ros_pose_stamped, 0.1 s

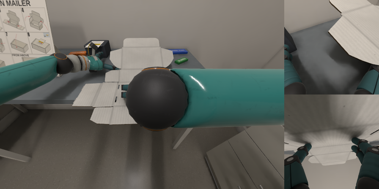R 443 -2 781, 76 6 -65, -3 100 6, 106, tips 0 -63 145, 12 59 146, -12 61 146. L 676 150 779, 73 -59 -34, -65 -75 -12, 126, tips 0 102 125, 12 -102 129, -12 -102 129. Base. Head 0 45. Camera 187 -1 1018, 71 0 -70, 0 -100 0
right_pose: {position: {x: 0.4433, y: -0.0023, z: 0.7808}, orientation: {x: 0.002, y: 0.908, z: 0.035, w: 0.417}}
right_gripper: {position: 0.1056}
right_thumb: {thumb_x: 0.0000, thumb_y: -0.0626, thumb_z: 0.1450}
right_index: {index_x: 0.0115, index_y: 0.0592, index_z: 0.1459}
right_middle: {middle_x: -0.0115, middle_y: 0.0612, middle_z: 0.1463}
left_pose: {position: {x: 0.6758, y: 0.1500, z: 0.7794}, orientation: {x: 0.752, y: -0.319, z: 0.554, w: 0.158}}
left_gripper: {position: 0.1261}
left_thumb: {thumb_x: 0.0000, thumb_y: 0.1023, thumb_z: 0.1255}
left_index: {index_x: 0.0115, index_y: -0.1022, index_z: 0.1286}
left_middle: {middle_x: -0.0115, middle_y: -0.1022, middle_z: 0.1286}
base: {forward: 0.0000, left: 0.0000, turn_left: 0.000}
head: {pan: -0.001, tilt: 0.783}

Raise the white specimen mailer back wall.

right_pose: {position: {x: 0.4423, y: -0.0042, z: 0.7643}, orientation: {x: -0.005, y: 0.914, z: 0.014, w: 0.406}}
right_gripper: {position: 0.1064}
right_thumb: {thumb_x: 0.0000, thumb_y: -0.0615, thumb_z: 0.1458}
right_index: {index_x: 0.0115, index_y: 0.0636, index_z: 0.1479}
right_middle: {middle_x: -0.0115, middle_y: 0.0613, middle_z: 0.1462}
left_pose: {position: {x: 0.6778, y: 0.1508, z: 0.7799}, orientation: {x: 0.754, y: -0.318, z: 0.553, w: 0.158}}
left_index: {index_x: 0.0115, index_y: -0.1023, index_z: 0.1289}
left_middle: {middle_x: -0.0115, middle_y: -0.1023, middle_z: 0.1289}
base: {forward: 0.0001, left: -0.0001, turn_left: 0.000}
